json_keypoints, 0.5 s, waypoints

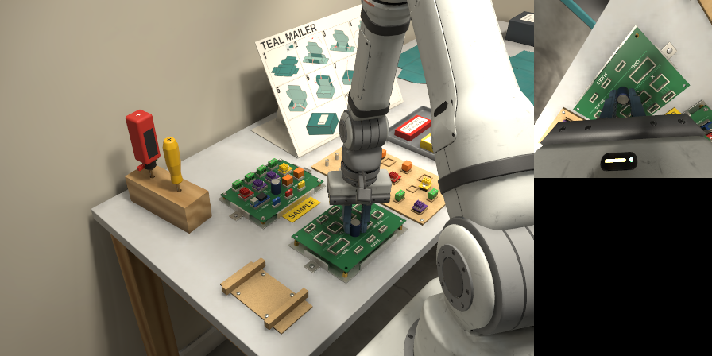R 398 -221 41, 1 0 -100, 69 72 0, 21. Base. Camera -37 409 715, 59 -55 -59, -70 -71 -4
{"arm": {"points": [397.4, -220.3, 160.7, 384.1, -235.7, 40.7, 412.4, -206.1, 40.8]}, "base": [0.0, 0.0, 0.000]}

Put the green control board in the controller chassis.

{"arm": {"points": [394.7, -216.7, 153.9, 390.1, -225.8, 33.9, 403.9, -211.4, 34.0]}}
